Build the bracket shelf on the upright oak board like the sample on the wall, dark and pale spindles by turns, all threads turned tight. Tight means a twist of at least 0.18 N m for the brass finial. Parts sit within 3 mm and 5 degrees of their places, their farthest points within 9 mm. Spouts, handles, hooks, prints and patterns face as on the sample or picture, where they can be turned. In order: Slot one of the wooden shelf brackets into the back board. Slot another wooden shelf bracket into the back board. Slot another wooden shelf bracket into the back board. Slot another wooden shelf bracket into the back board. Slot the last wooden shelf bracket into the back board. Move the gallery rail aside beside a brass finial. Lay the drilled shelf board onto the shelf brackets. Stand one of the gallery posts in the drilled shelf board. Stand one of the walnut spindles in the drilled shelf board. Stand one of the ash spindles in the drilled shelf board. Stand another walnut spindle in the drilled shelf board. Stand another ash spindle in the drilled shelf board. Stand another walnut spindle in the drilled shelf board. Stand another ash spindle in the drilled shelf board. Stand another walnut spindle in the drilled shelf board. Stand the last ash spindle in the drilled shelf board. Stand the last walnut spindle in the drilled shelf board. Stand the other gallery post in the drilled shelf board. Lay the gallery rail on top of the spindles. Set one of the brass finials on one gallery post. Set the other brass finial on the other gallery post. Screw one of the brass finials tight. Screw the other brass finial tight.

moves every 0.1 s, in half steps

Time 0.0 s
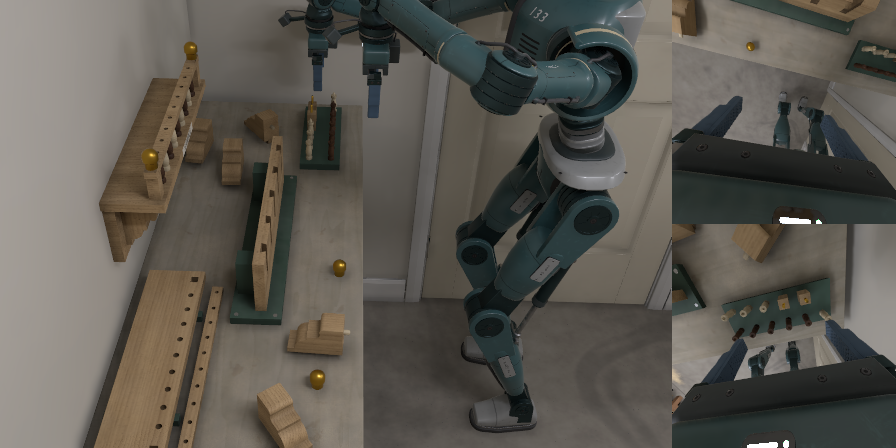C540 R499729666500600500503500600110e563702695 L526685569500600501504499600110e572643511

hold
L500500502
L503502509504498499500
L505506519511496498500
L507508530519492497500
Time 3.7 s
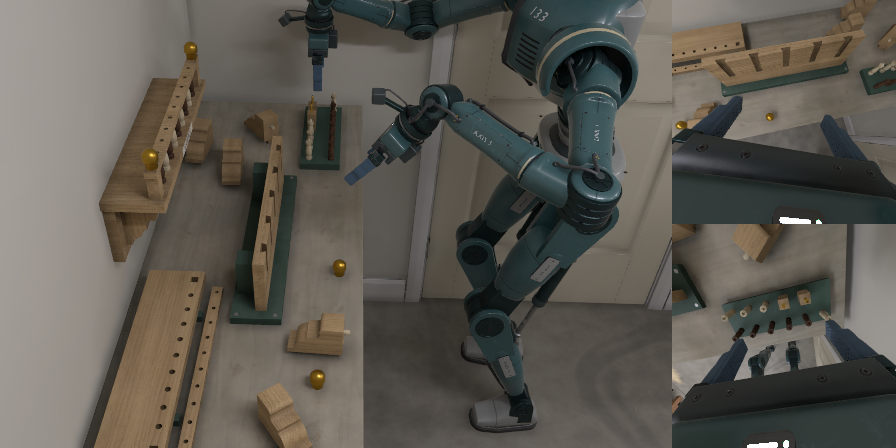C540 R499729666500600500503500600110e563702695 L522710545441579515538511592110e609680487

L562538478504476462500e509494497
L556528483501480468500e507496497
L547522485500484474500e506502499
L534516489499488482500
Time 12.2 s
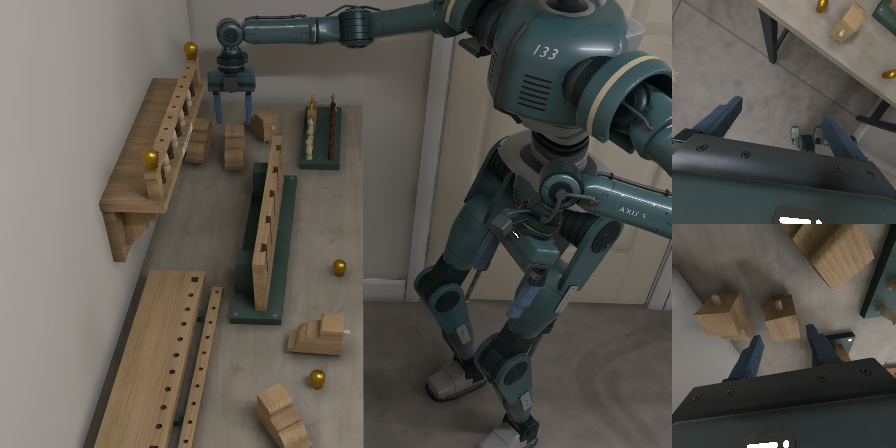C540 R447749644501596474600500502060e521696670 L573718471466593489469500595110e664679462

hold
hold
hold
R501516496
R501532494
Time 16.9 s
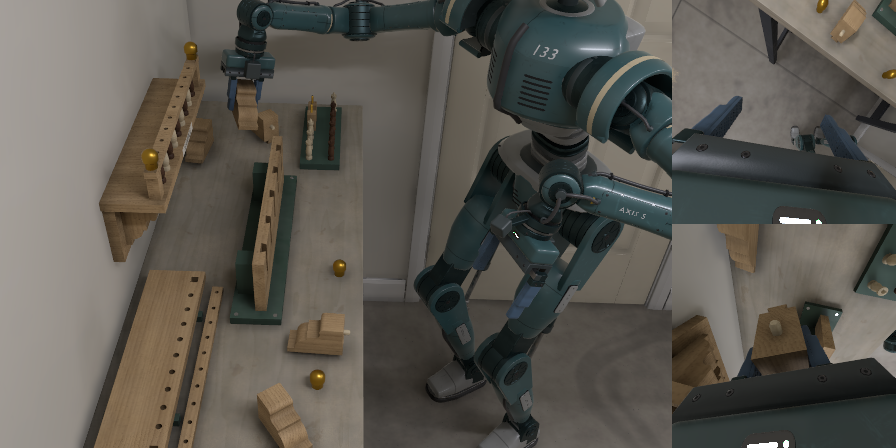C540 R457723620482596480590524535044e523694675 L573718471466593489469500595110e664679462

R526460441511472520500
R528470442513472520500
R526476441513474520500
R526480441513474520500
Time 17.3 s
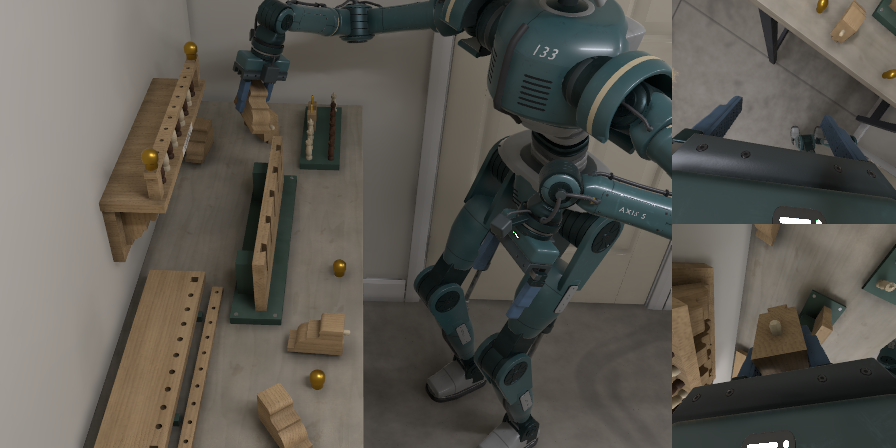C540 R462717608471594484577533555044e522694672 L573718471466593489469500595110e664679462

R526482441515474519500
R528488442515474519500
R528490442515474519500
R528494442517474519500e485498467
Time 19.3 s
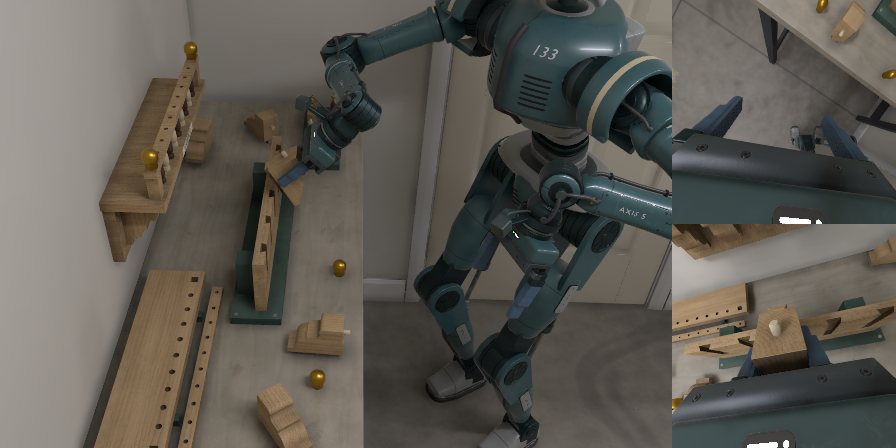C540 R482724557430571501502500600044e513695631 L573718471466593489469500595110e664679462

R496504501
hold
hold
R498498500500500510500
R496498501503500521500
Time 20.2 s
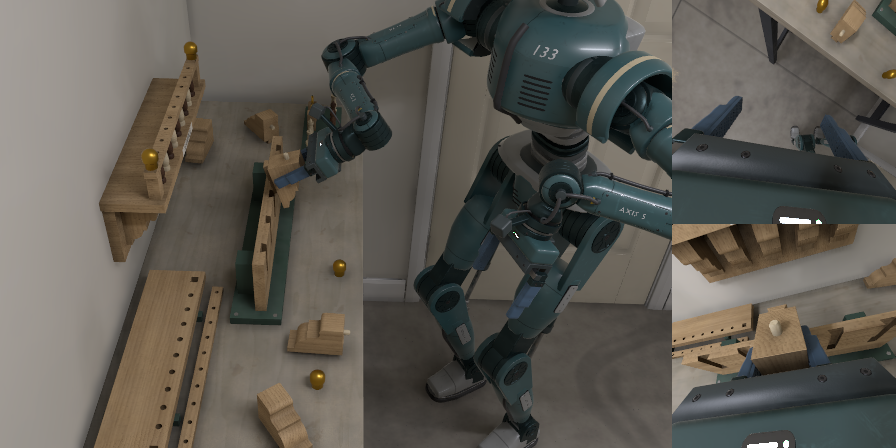C540 R480724557414551503503500600044e514698630 L573718471466593489469500595110e664679462

R498504500502500535500
R500504500501500533500
R502508500502500525500
R500510500501500516500
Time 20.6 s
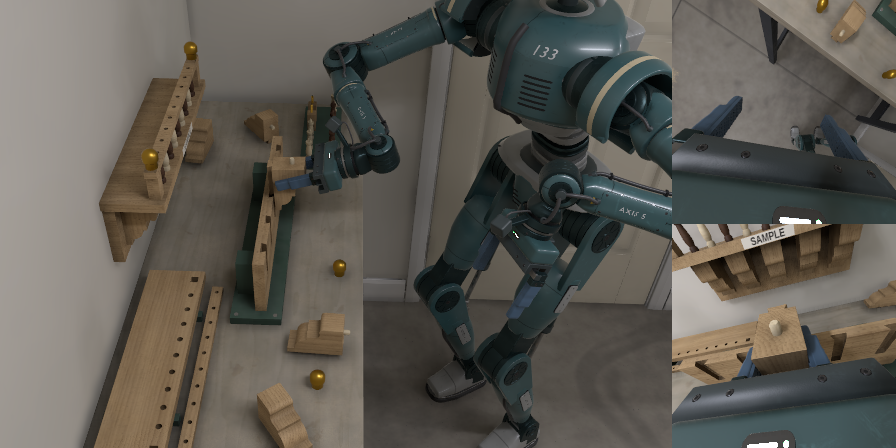C540 R480726557404529503503499600044e515699629 L573718471466593489469500595110e664679462

R500514500
R500518500
R500524500
R500534500
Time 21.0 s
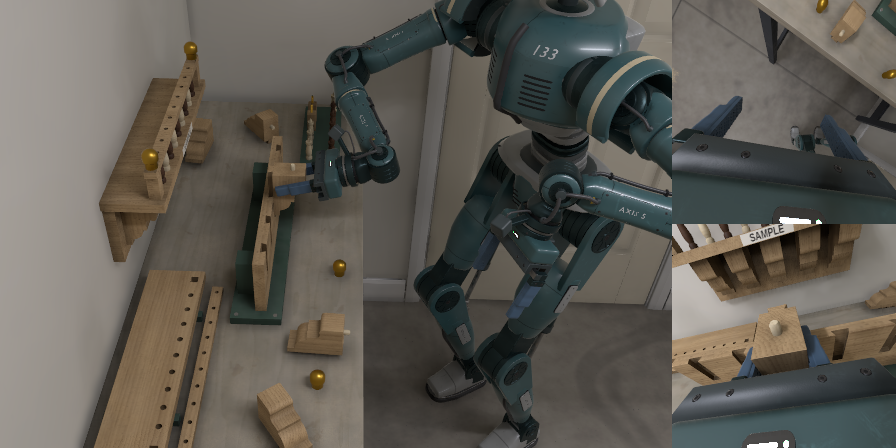C540 R479730557404526503503499600044e516701628 L573718471466593489469500595110e664679462

R500546500
R500552500e511518494
R502552500e509516493
R500544500
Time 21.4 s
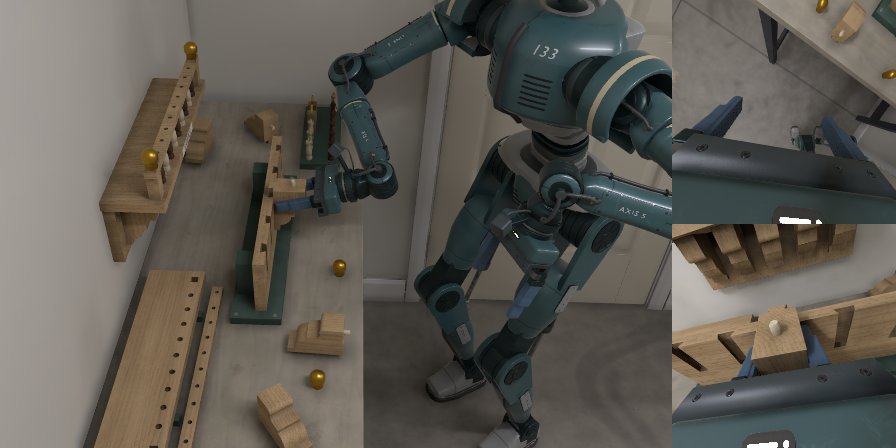C540 R479739557404526503503499600044e518705627 L573718471466593489469500595110e664679462

R500534500
R502522500
R502510500
hold
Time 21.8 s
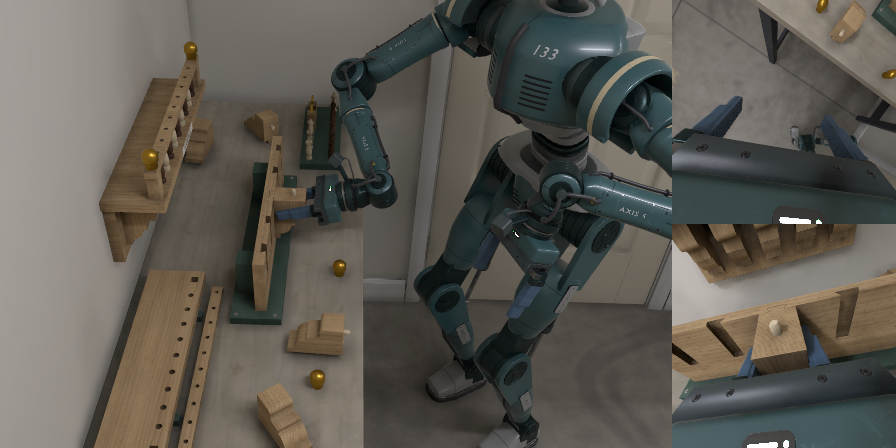C540 R480745557403526503503500600044e519708627 L573718471466593489469500595110e664679462

hold
R500504500500500500500
R500502500500500500512
hold
hold
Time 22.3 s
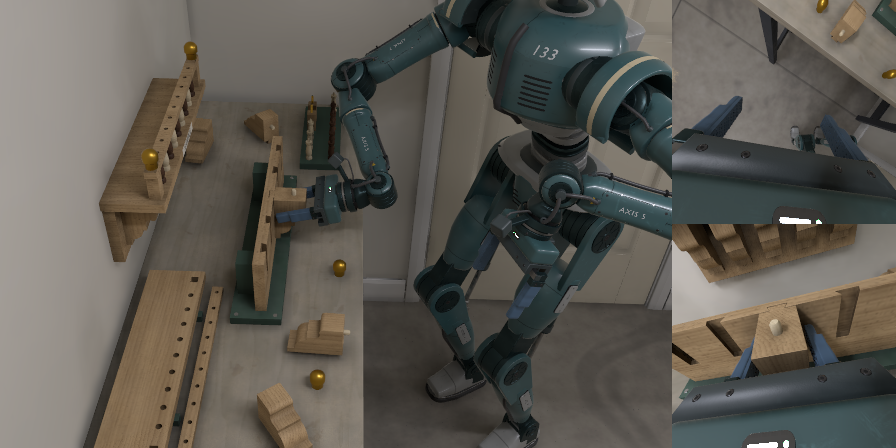C540 R479745557403526503503500600056e519708627 L573718471466593489469500595110e664679462

hold
hold
hold
R520490499
R541480499
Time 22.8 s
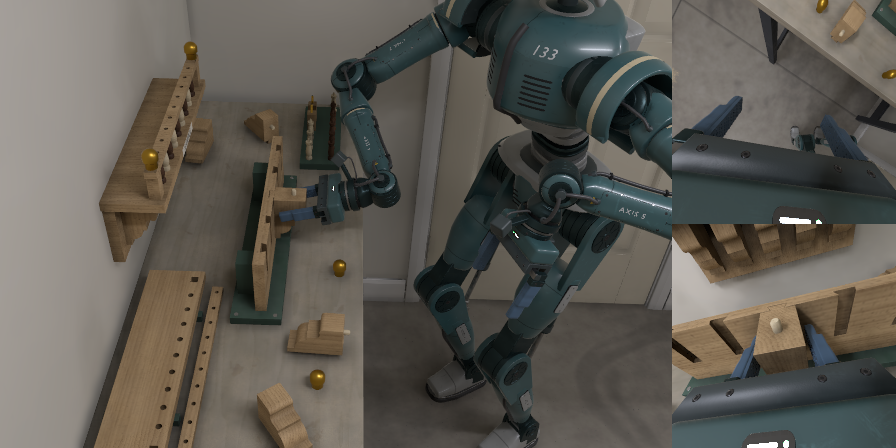C540 R482744557403526503503500600056e519708626 L573718471466593489469500595110e664679462

R559472498
R567466499e500496488
R557458509503496492500
R537450520507490483500
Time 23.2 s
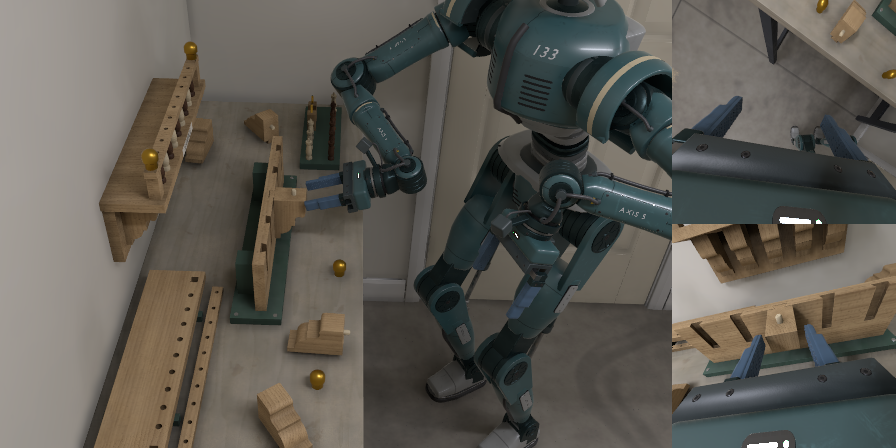C540 R495736558405530501500498600056e519707626 L573718471466593489469500595110e664679462

R515446531510486475500
R502446537510482473500
R495446540510480473500
R495444540510478473500e482448572
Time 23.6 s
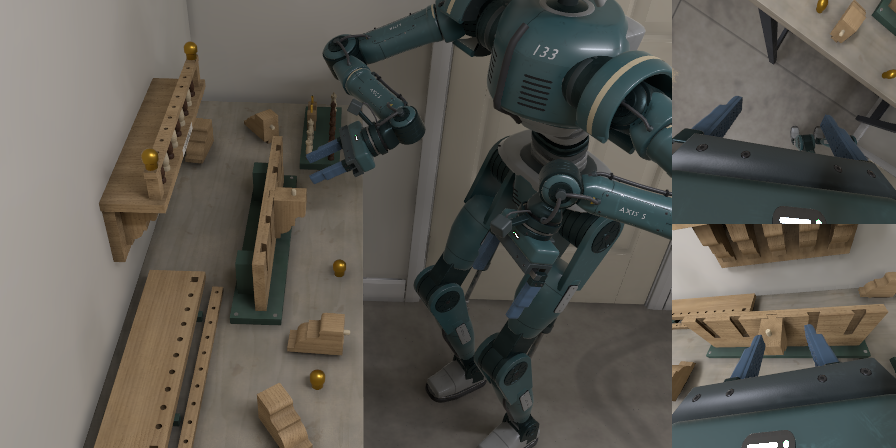C540 R496724566413548491485491598056e514699639 L573718471466593489469500595110e664679462

R498444538508478473500e486444575
R500446538507476473500
R500444538506476475500
R497444540506474477500
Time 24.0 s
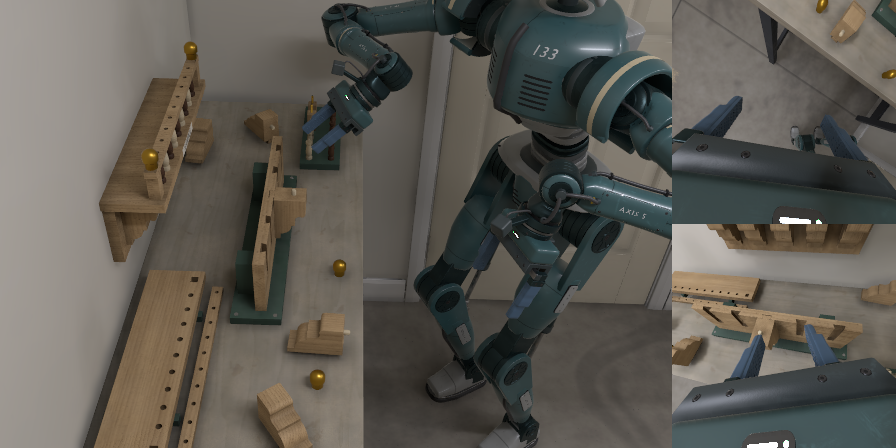C540 R496712575427565479465491593056e513688655 L573718471466593489469500595110e664679462

R500444538504472478500
R500444538504472478500
R500444538502472478500
R500448536499472480500
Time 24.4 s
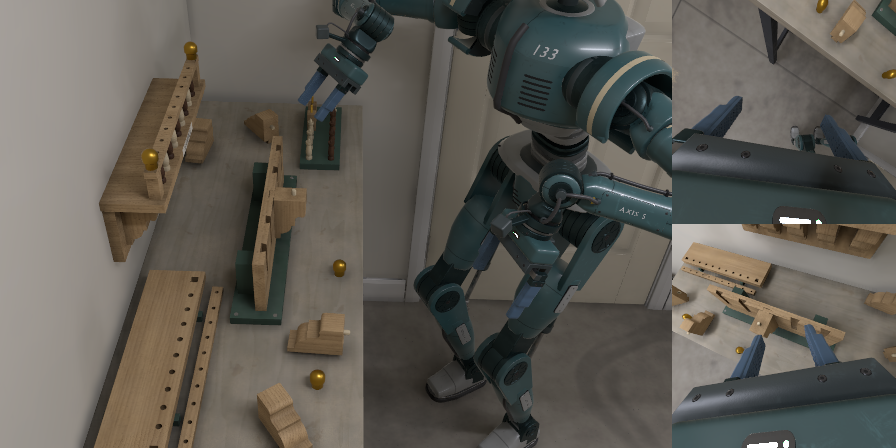C540 R495699583444575466445497584056e518678673 L573718471466593489469500595110e664679462

R502458527498478486500
R501472516499486492500
R501488508
R500498502500498498500
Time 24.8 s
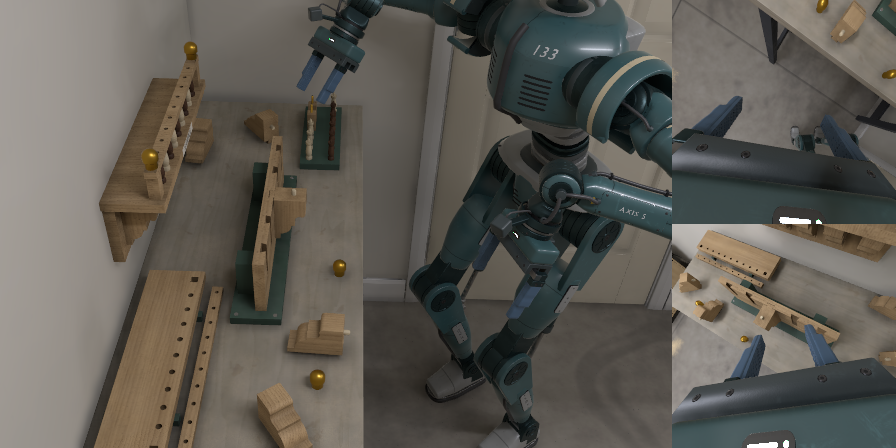C540 R496694586451578461438500578056e522674680 L573718471466593489469500595110e664679462

hold
hold
B501500500
B509499500
B523497500
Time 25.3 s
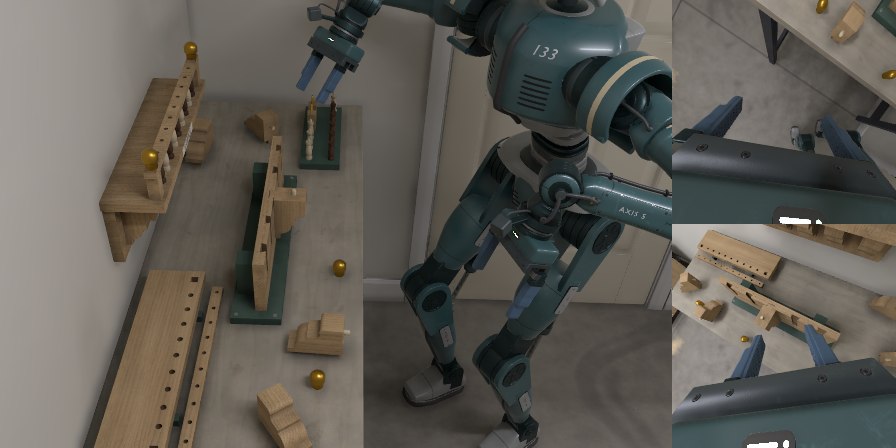C540 R495694586451578461438501578056e521674679 L573718471466593489469500595110e663679461

B539495500
B549494500
B553494500
B550494500
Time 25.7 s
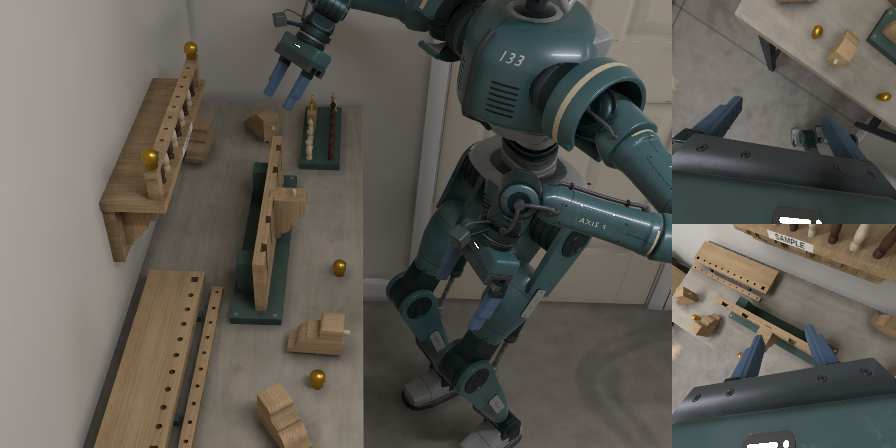C540 R476694579452578461438501578056e503674672 L554718464466593489469500595110e645679454

B541495500
B526497500
B510499500
hold
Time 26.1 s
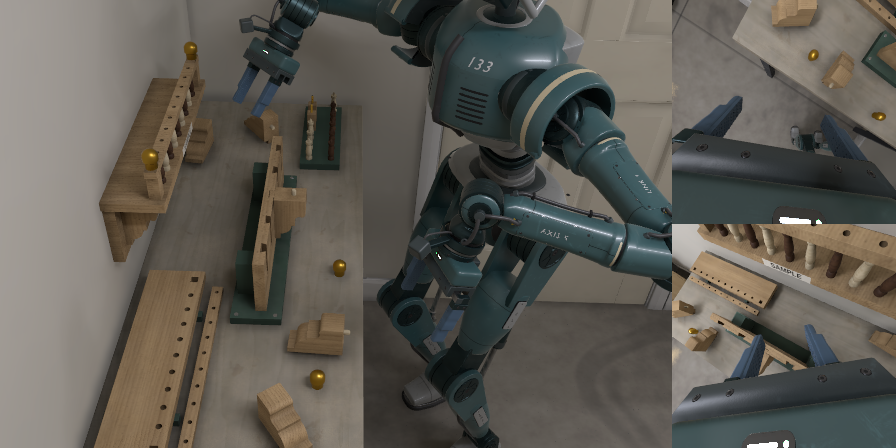C540 R464695574452579461438501578056e491674668 L542718459467594489469500595110e633679450

hold
hold
hold
hold
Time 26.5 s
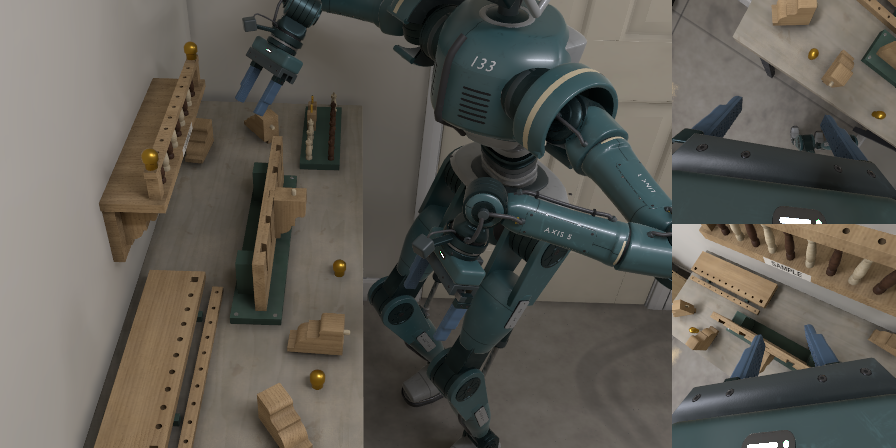C540 R465694575452578461438501578056e491674668 L543718460466593489469500595110e634679450

hold
R496506510500508498497
R490514523499516494500
R484522536497526491500
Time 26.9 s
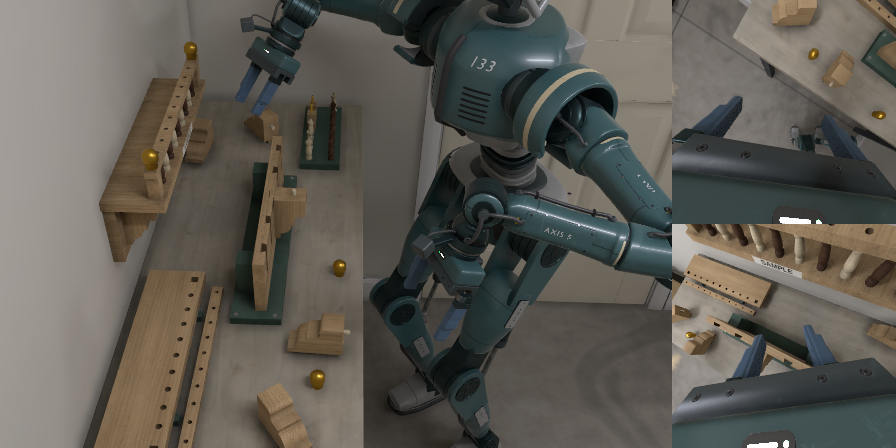C540 R464696578451580464444503583053e492674669 L543718460466593489469500595110e634679450

R480526545498532489500
R477530551498534489500
R477532553496536487500
R477532553492536487500
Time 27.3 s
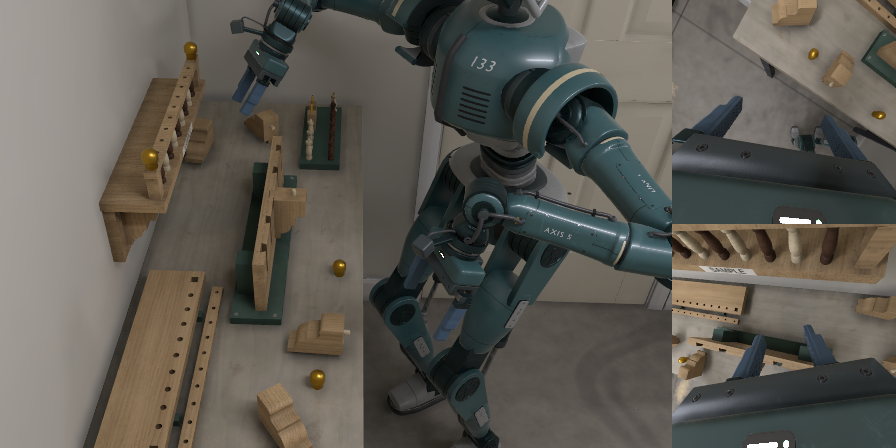C540 R459703589450583475468509594053e496675674 L543718460466593489469500595110e634679450

R477532555492534489500
R475532555492534489500
R475532555490534486500
R473534554486532484500
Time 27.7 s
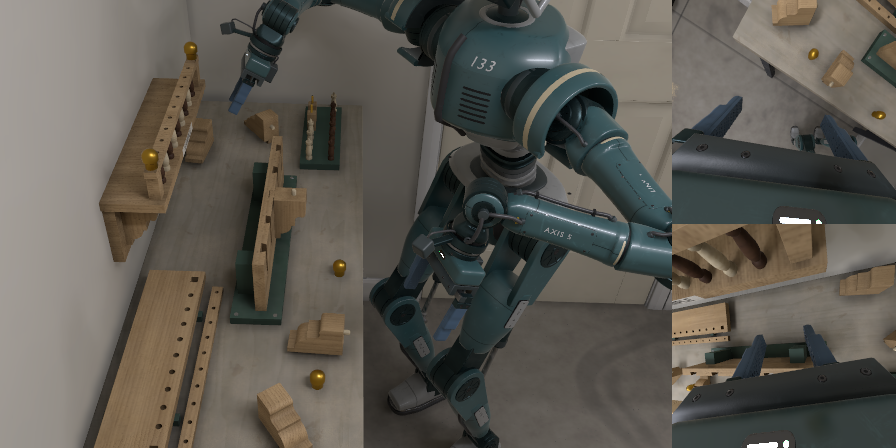C540 R453710600453586481494518598053e502674680 L543718460466593489469500595110e634679450

R472534556486532484500
R472534556486530484500
R472534556485528483500
R472534556483528481500
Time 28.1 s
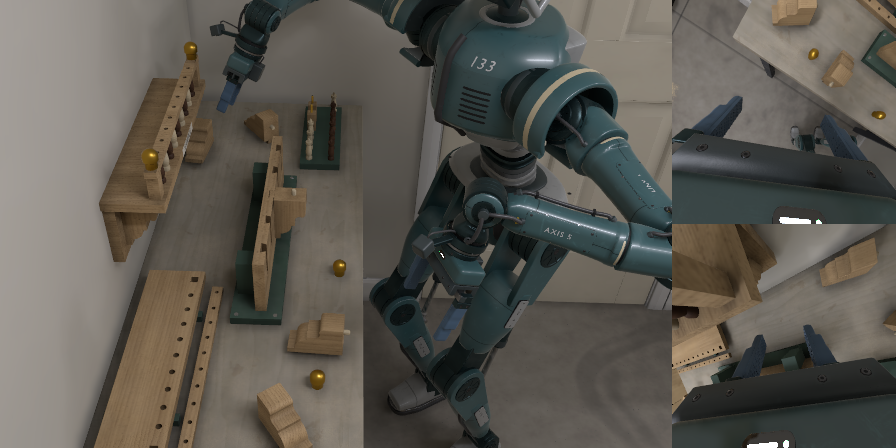C540 R447718613461590481519528594053e508671686 L543718460466593489469500595110e634679450

R473532554481526479500
R471532554481524479500
R471532552481522479500
R473532550482522477500
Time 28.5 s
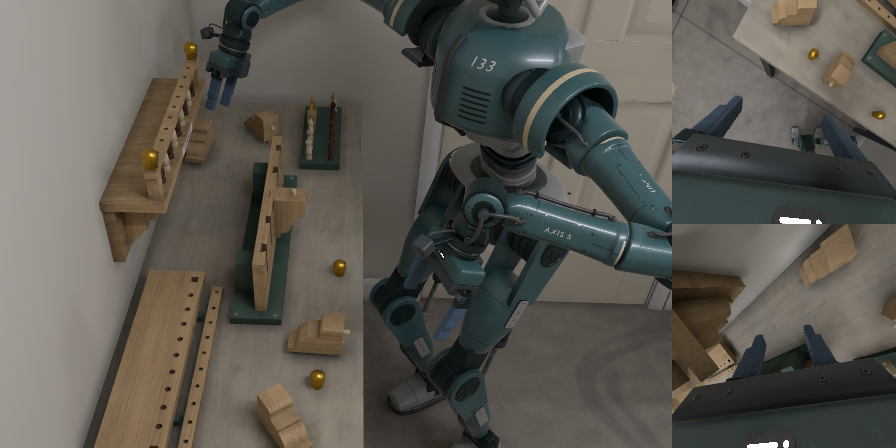C540 R441725624472593474541536584053e512670689 L543718460466593489469500595110e634679450

R476528547482524477500
R477528543481524479500
R479526543481524481500
R479524541481526481500
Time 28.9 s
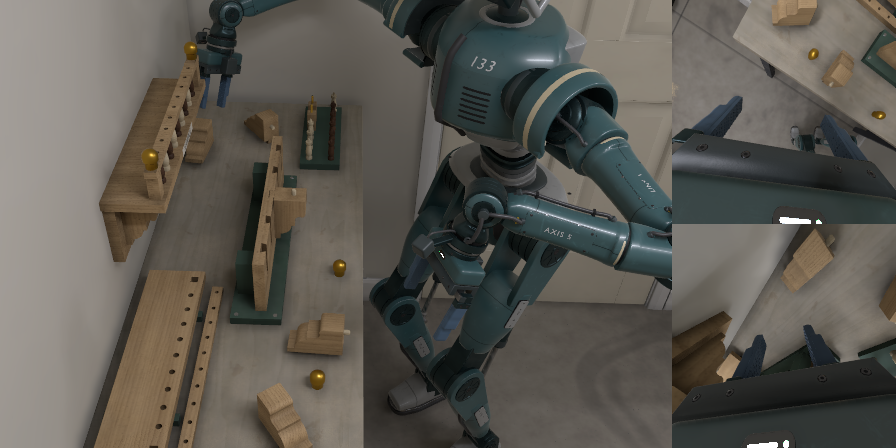C540 R436730634482592465561538569053e512670688 L543718460466593489469500595110e634679450

R481522539481526479500
R482522536483526479500
R484520534483526481500
R487520532483528481500
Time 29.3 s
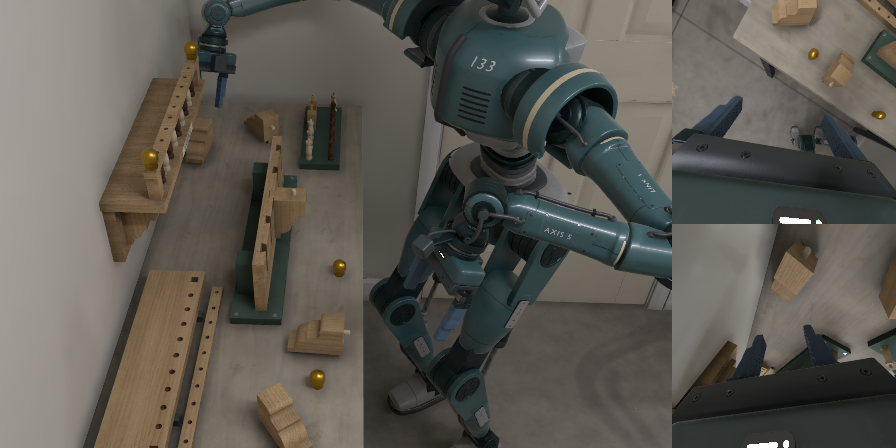C540 R432735641488589456579535550053e510672687 L543718460466593489469500595110e634679450

R487518532483528481500
R487516530483528481500
R487516528483528481500
R490514527483526481500
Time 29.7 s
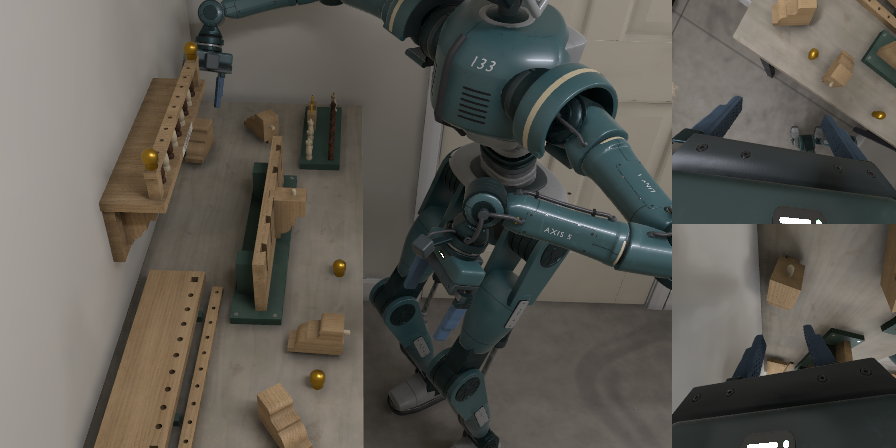C540 R429739648491584447592528527053e508675685 L543718460466593489469500595110e634679450

R490514525483526481500
R490512523483528481500
R492512523483528481500
R492512523483526481500
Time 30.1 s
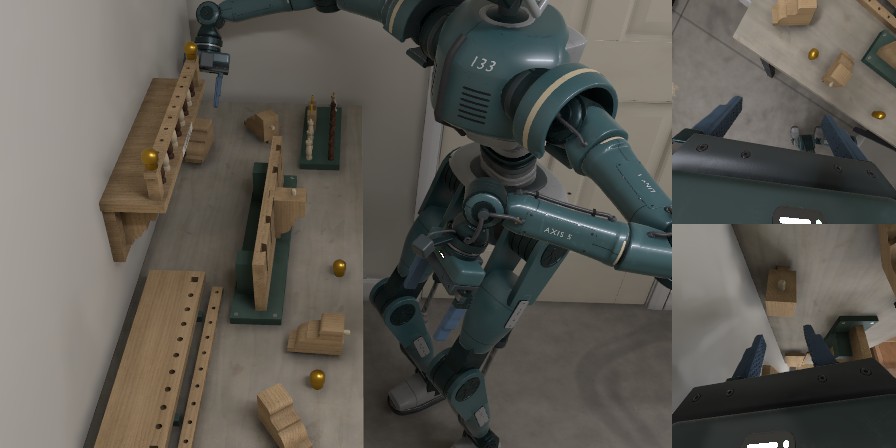C540 R427741653491578438599516505053e505679683 L543718460466593489469500595110e634679450

R492512521483526481500
R493516515483526481500e486512484
R496520512485522483500
R495528503490514488500
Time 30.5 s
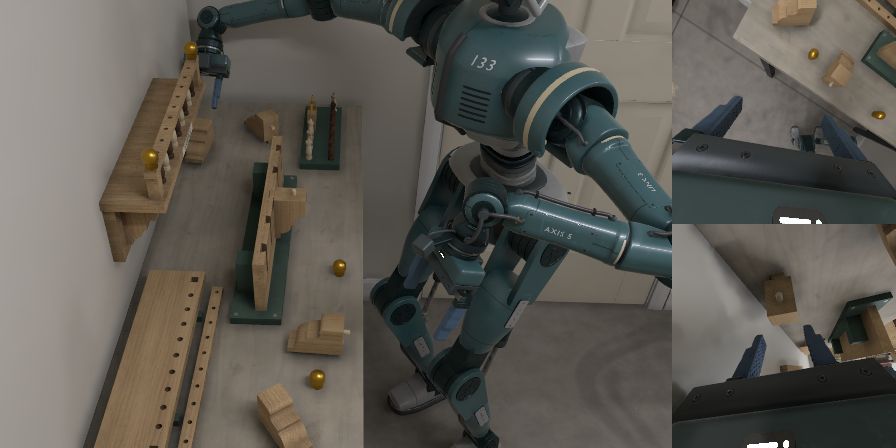C540 R426745656489571431599502487053e502682679 L543718460466593489469500595110e634678450

R497534493495506493500
R497524491
hold
hold
hold
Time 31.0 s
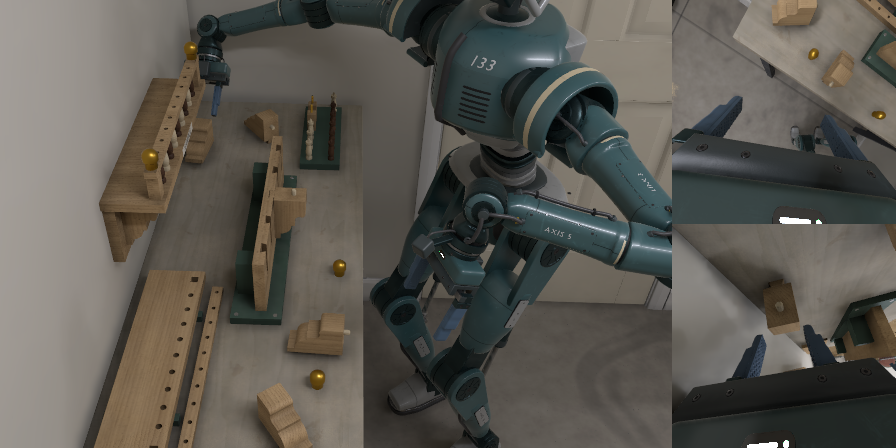C540 R426749655490570430599500485053e500685676 L543718460466593489469500595110e634678450

hold
R501514494
R501528484
R498536475
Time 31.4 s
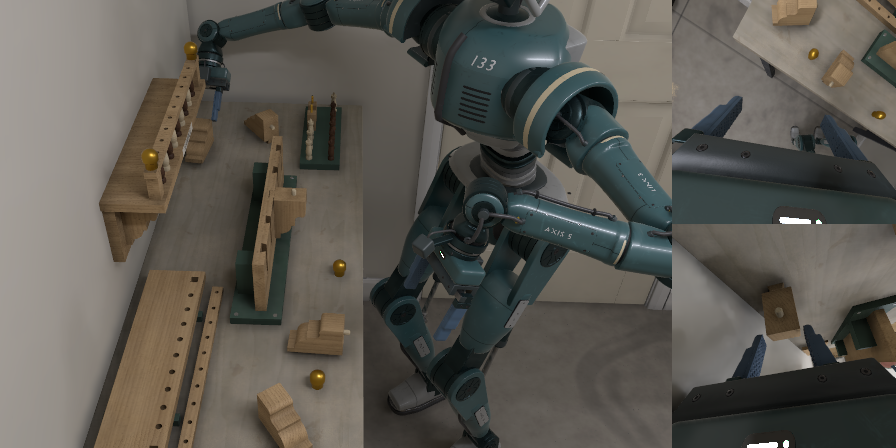C540 R426753653490571430599500485053e500687676 L543718460466593489469500595110e634678450

R497536469
R495534467
R495532467
R496528473
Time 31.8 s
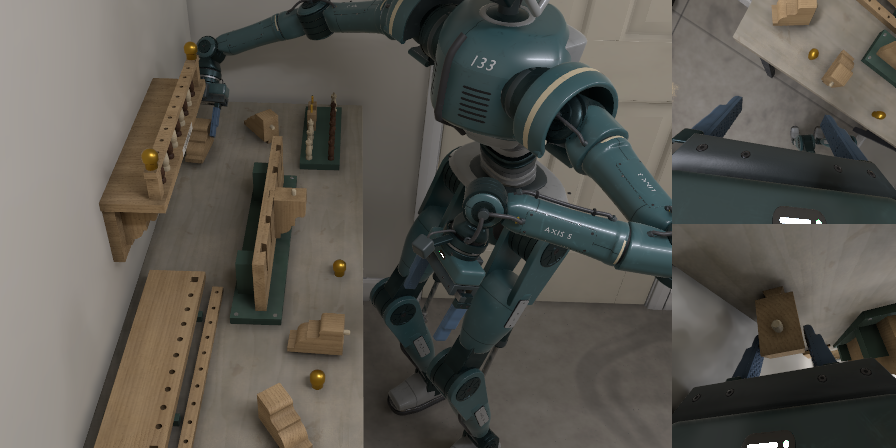C540 R425760646490570430599500485053e499691672 L543718460466593489469500595110e634678450

R497522479
R498512489
hold
hold
R500500500500500500460
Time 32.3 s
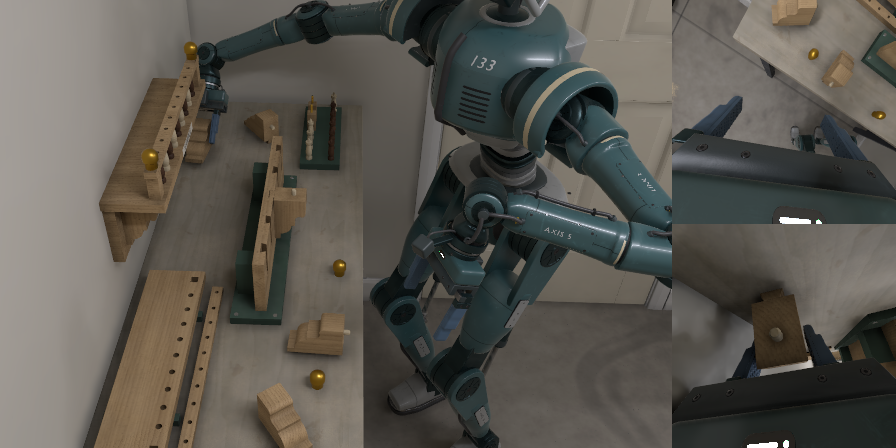C540 R425762644490571430599500485053e498693670 L543718460466593489469500595110e634678450

R500500500500500500460
R500500500500500500460
R500500500500500500490
R500500500500500500490
R500500500500500500490
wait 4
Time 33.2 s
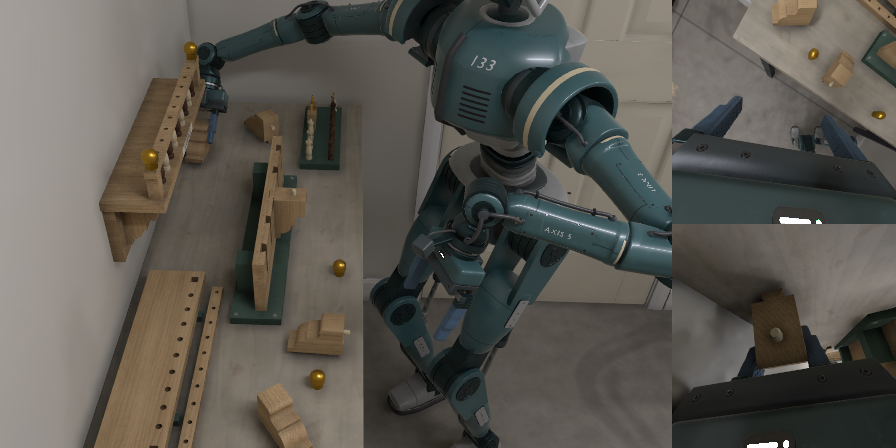C540 R425762644490571430599500485044e498693670 L543718460466593489469500595110e634678450

R500482500
R502462498
R513454492
R528458478
